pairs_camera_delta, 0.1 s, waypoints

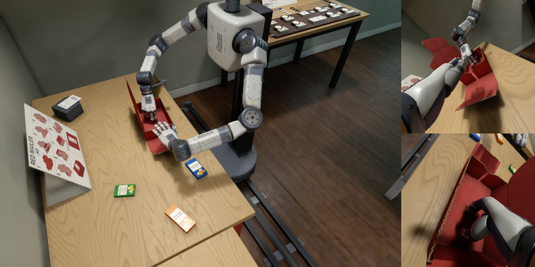R -273 -108 1551, -4 54 84, 21 83 -52, 33, tips 15 24 125, 24 74 126, 6 71 126, -10 40 66, -22 39 60. L -154 41 1317, -21 34 91, 44 87 -22, 30, tips 56 -103 74, 27 -143 97, 4 -153 102, -18 -145 97, -40 -123 85. Base. Camera 1041, -1 -71 -71

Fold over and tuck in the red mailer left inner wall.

R: position x=+0 y=+5 z=+13 rotation rx=+1.9 ry=-0.2 rz=+0.1 grip=+5 thumb thumb_x=+0 thumb_y=+0 thumb_z=+0 index index_x=+1 index_y=+9 index_z=+2 middle middle_x=+0 middle_y=+0 middle_z=+0 ring ring_x=+0 ring_y=+1 ring_z=-1 little little_x=+0 little_y=+0 little_z=+0 | L: position x=-2 y=+1 z=+1 rotation rx=+0.1 ry=+0.1 rz=-0.1 grip=+38 thumb thumb_x=+2 thumb_y=+82 thumb_z=+48 index index_x=-2 index_y=+32 index_z=+25 middle middle_x=+2 middle_y=+39 middle_z=+22 ring ring_x=+6 ring_y=+94 ring_z=+5 little little_x=+12 little_y=+64 little_z=+13 | base forward=+0 left=+0 turn_left=+0.0
